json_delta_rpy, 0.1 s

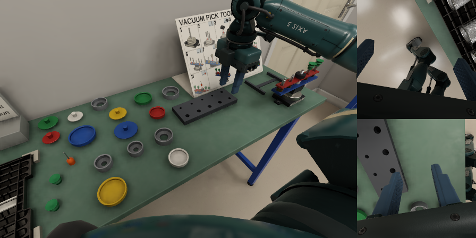R 402 -389 161, 0 -1 -100, -100 -1 0, 40. L 252 479 217, 1 1 -100, 70 -71 0, 110. Base. Head -30 45. Camera 100 -41 456, 61 -35 -71, -50 -87 0

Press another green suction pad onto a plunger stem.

{"right": {"position": {"x": 1.9, "y": 22.7, "z": -3.7}}}
